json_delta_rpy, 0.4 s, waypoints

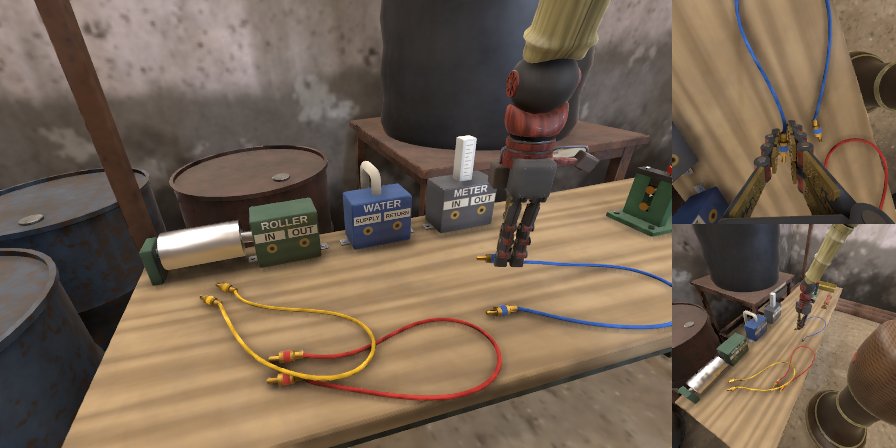R 553 -146 917, 0 0 -100, -93 36 0, 11. Base. Camera 133 233 1260, 87 -17 -47, -22 -97 -7

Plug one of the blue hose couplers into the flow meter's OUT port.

{"arm": {"position": {"x": 51.1, "y": -43.5, "z": 14.1}, "rotation": {"roll": 0.1, "pitch": 0.1, "yaw": -28.5}, "grip": 0.00}}
